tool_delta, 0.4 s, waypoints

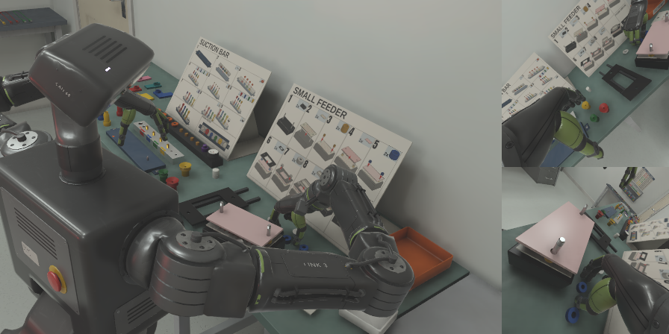R 123 747 962, 0 100 1, -75 -1 66, 35, tips 15 22 124, 24 71 125, 6 71 126, -10 40 65, -22 40 58. L -250 597 1154, 0 100 1, -92 0 -40, 96, tips 15 10 123, 21 -102 125, 4 -102 125, -12 -103 121, -28 -102 104. Base. Camera 1563, 2 50 87, 100 -5 0

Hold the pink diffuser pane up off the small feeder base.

R512474365500500513501t500500500i500500500m500501500r500500501l501500501 L619440500501502478500t500498500i500499500m500500500r500500500l500500500 B500500500
